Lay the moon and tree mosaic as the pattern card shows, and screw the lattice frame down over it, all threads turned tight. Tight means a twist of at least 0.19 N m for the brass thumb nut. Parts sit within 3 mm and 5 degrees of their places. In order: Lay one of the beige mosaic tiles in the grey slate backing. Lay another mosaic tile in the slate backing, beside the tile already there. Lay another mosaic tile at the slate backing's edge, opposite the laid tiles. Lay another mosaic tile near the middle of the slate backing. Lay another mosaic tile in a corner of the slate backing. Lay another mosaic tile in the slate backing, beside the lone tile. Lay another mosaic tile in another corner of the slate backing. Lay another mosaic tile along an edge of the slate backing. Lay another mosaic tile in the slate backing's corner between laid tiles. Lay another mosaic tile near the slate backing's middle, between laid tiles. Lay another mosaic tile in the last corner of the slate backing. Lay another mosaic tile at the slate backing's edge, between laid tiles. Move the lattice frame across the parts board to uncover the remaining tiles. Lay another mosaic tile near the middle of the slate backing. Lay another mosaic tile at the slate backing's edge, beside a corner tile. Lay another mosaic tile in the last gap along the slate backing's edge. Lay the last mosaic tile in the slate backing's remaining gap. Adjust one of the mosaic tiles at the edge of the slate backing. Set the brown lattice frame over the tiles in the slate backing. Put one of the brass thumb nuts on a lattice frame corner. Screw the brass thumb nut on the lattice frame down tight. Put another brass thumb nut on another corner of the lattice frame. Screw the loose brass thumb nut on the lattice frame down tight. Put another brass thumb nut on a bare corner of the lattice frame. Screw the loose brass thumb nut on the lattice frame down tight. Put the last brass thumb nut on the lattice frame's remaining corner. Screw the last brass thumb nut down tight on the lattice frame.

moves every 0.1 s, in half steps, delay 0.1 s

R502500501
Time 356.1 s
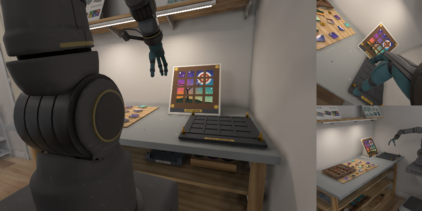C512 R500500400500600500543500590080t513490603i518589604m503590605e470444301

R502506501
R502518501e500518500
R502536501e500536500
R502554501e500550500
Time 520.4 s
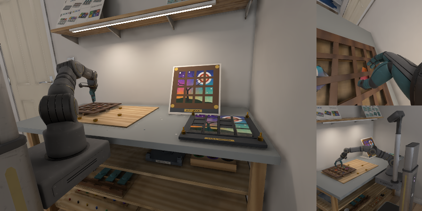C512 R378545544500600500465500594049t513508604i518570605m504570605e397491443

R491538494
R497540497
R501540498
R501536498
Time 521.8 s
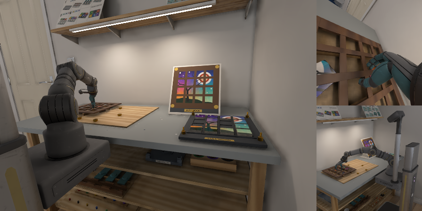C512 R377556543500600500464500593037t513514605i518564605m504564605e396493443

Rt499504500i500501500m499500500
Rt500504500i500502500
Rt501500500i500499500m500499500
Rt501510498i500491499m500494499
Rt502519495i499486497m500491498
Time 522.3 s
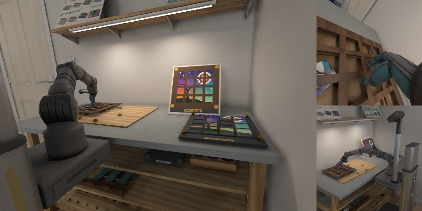C512 R377556543500600500464500593031t513518604i518561605m503562605e396493443

Rt502517496i499489498m500493498
Rt502518495i500489497m500493498
R502484501t503521494i500488497m500492498
R505470497502500501500t503523492i500487496m500491497
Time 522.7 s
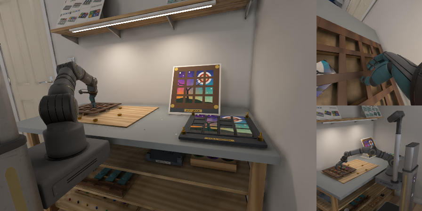C512 R377555543500600499464501593027t512520604i517558605m503561605e396493443

R524464488502502501500t503525492i500486496m500490497
R548470476502506501500t502525491i500485495
R579480461500510500500
R598488450500512500500m500490496
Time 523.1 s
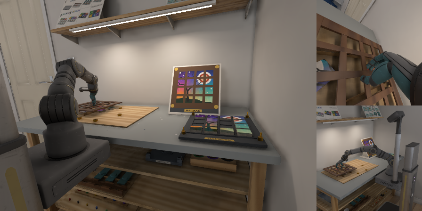C512 R382551541500600501466499594025t513521604i517558605m504560605e399486439

R613494441498514499500
R617496440498514499500
R618498438498514499500
R617498440500514500500
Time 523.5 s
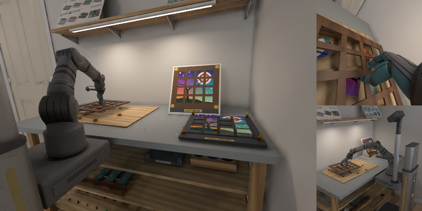C512 R401550531500600500474500597025t514521604i516557604m504560605e407476431

R618498438500514500500
R619498441500514500500e535472464
R617498440498514499500
R617498440498514499500t500524491
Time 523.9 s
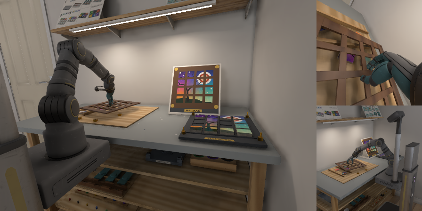C512 R421550520500600501482499598025t514521604i516557604m504560605e414470424

R617498440498514499500
R617498440500514500500
R617498440500514500500
R615500442498514499500
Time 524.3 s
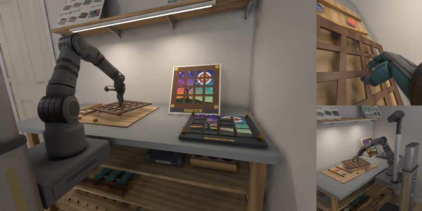C512 R442550509500600501491499600025t513521604i516557604m504560605e420467419

R598508452498512499500
R574516462
R543516478500504500500
hold
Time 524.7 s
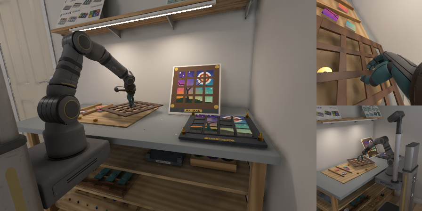C512 R458552501500600500497500600025t513521604i516557604m504560605e424468417

hold
R500498500
hold
hold
hold
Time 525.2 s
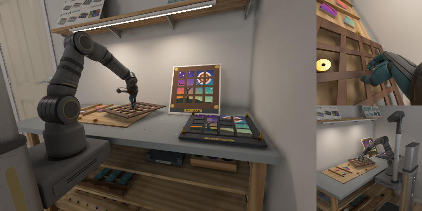C512 R459553500500600500498500600025t513521604i516557604m504560605e424468418

R498498499t500524491
hold
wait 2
R500504500499500502500
R500508500498498501500
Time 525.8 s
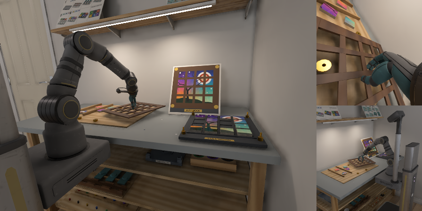C512 R459553500500600500498500600025t512521604i516557604m504561605e424468417

R500516500
R501520498
R501524498
R501522498
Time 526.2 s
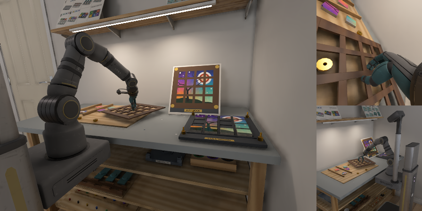C512 R458556500499600499497501600025t512522604i516557604m504561605e425469419

R502518501
R502514501
R500508500
hold
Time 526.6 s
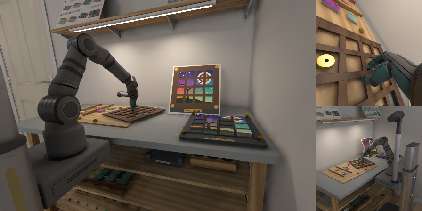C512 R459560500499600499497501600025t512522604i516557604m504561605e426469420

hold
hold
R500500500t500512496i501493498m500494498
Rt501500500i500499500m500499500
Rt500499500i500501500m500501500
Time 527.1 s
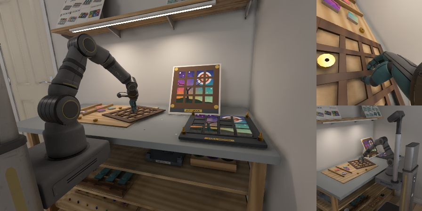C512 R458560500499600499497501600027t512520604i516557604m504561605e426469420

Ri500502500m500502500
Rt500500499i500503500m500503500
Rt500499500i500503500m500503500
Rt500494500i500507500m500506500
Rt501493501i501508501m499507501
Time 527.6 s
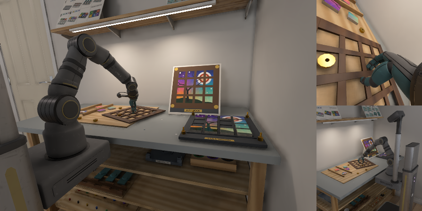C512 R458560500499600499497501600032t512517604i516561604m504564605e426469420

Rt501495501i502508501m499506501
Rt501499501m499505501
Rt500501500i502503500
hold
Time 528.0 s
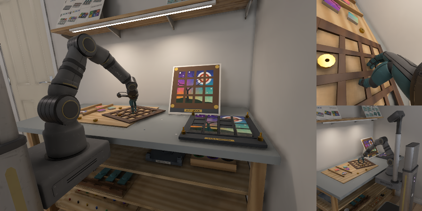C512 R458560500499600499497501600044t513512605i518569605m503570605e426469420

Ri500499500
R502500501i499496500
hold
R502498501m500501501
R500484500
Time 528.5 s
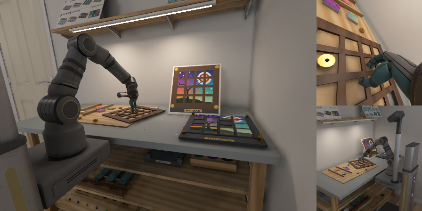C512 R458560500499600499497501600043t513513605i518566605m503570605e426469420

R500462500i500499500
R487440511502494501500m500498500
R463426529502486499500m500496499
R431436556500472500500m500495499
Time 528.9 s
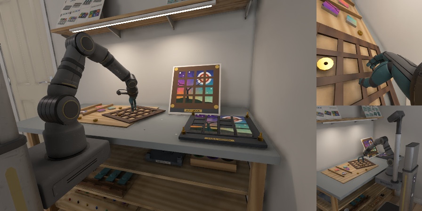C512 R457553501499600500495500600042t513513605i518566605m503570606e424468418

R399460583500460500500
R378486598500450500500e483534562
R370498606500448500500
R366502607500446500500
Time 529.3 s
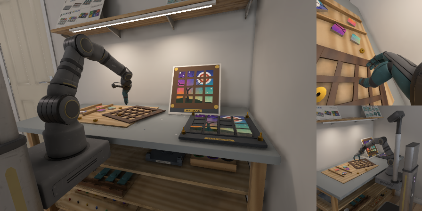C512 R440546515500600500471500596040t513513605i518565605m503566605e421472426

R366508607502448501500
R379520596502452501500
R402534579501460502500
R434534553501474502500
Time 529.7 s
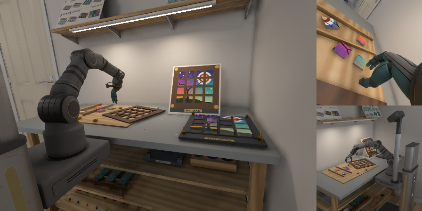C512 R417548534501600499443501582040t513513605i518565605m503566605e418486441

R468522527501486502500
R489508510
hold
hold
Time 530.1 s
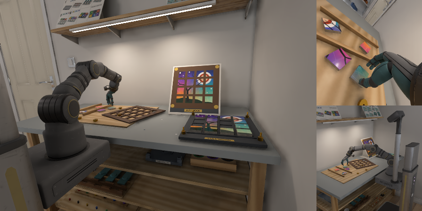C512 R411552539500600499436500577040t513513605i518565605m503566605e418492445

hold
R502498499
R502500499t500497500i500503500m500503500
R504510499502500499500t500491500i500509500m500509500
R509522498502498499500
R507534498
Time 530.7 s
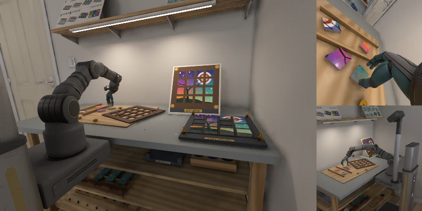C512 R411553539500600500436500577050t513508605i518571606m503571605e418492445

R506536500
R502526499
hold
hold
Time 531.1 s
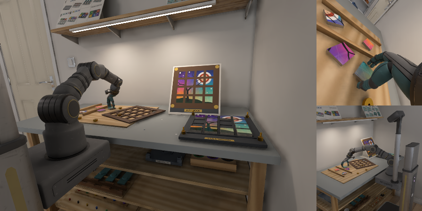C512 R412559539500600501435500576057t513504605i518574605m503574605e419493445

hold
Rt500503500i500497500m500497500
Rt500505500i500495500m500495500
Ri500495500m500495500
Rt500504500i500495500m500495500
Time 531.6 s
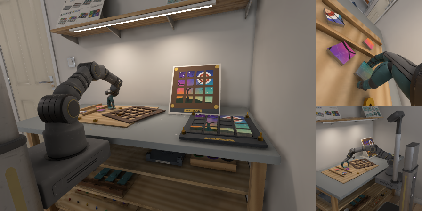C512 R412559539500600501435500576050t513508605i518570605m503570605e419493445

Rt500504500i500495500m500495500
Rt500504500i500495500m500495500
Rt500501500i500499500m501500500
Rt500507500i500497500m500499500
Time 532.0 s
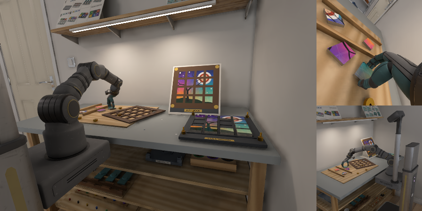C512 R412559539500600501435500576044t513510605i518567605m503567605e419493445

Rt501512499i500494499m500498499
Rt501513498i500493499m500496499
R502494501t501513498i500491499m500495499
R502476501
R505452497498502499500
R524430480498512499500m500495499
